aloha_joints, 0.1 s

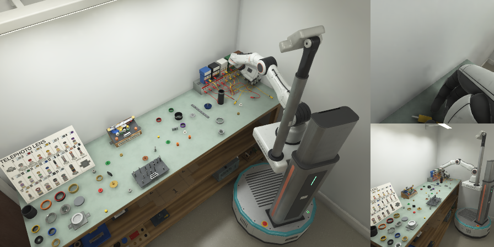R joints -8 63 56 -67 102 125, 749 -68 829, 23 -21 -95, -68 -73 0, 6, tips 24 47 155, 25 86 157, 8 62 105, -14 57 94, -30 56 84. Torso joints 514. Base. Camera -786 791 2110, 69 -11 -72, -23 -97 -7
[-0.135, 1.092, 0.973, -1.163, 1.783, 2.188, 0.04, 0.024, 0.047, 0.155, 0.025, 0.086, 0.157, 0.008, 0.062, 0.105, -0.014, 0.057, 0.094, -0.030, 0.056, 0.084, 0.514, 0.000, 0.000, 0.000]

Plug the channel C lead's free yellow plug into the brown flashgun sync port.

[-0.129, 1.119, 0.953, -1.159, 1.767, 2.196, 0.04, 0.024, 0.047, 0.155, 0.025, 0.086, 0.157, 0.008, 0.062, 0.106, -0.014, 0.057, 0.093, -0.030, 0.056, 0.084, 0.515, 0.000, 0.000, 0.000]
